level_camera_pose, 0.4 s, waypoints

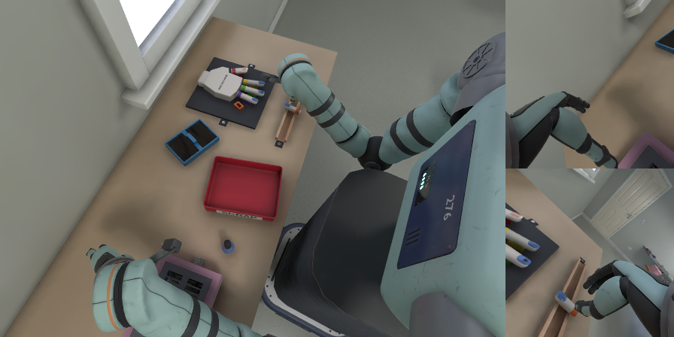R 159 635 542, 0 100 0, 51 0 86, 22, tips 13 22 104, 18 57 105, 4 57 105. L -218 563 61, 1 100 0, 90 -1 -44, 81, tips 13 10 103, 18 -89 104, 3 -90 105. Base. Camera 1513, 4 90 43, 100 -5 0
R540659386500600500551500586022t500500500i500500500m500500500 L445641265501600500590499456081t500500500i500500500m500500500 B500500500

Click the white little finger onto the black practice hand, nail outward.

R539671385500600500548499588022t499499500 L446641265
